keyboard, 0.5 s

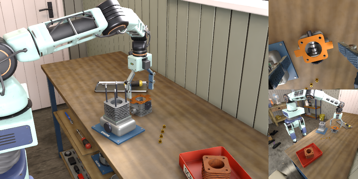R 13 581 1258, 0 100 0, 73 0 68, 129. Base. Camera 680, -1 41 91, 100 3 0

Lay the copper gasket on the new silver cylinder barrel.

> f28 q1
